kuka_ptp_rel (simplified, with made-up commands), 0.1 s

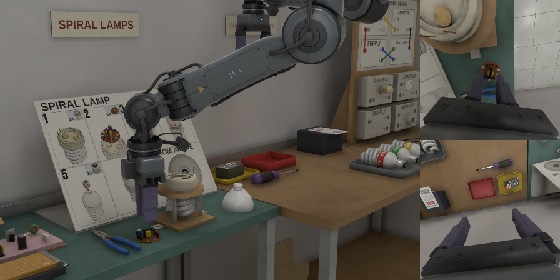R joints 33 -4 5 72 -22 -106 19, 603 -218 339, 0 0 -100, 0 100 0, 94. L joints 3 -8 26 72 23 -69 24, 371 365 54, 0 0 -100, -95 32 0, 29. Torso joints 786. Base. Camera -459 988 415, 70 -68 -20, -70 -72 0

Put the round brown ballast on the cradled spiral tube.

L: PTP_REL {A1 0.76, A2 0.14, A3 0.92, A4 -2.28, A5 -0.87, A6 1.64, A7 0.21}
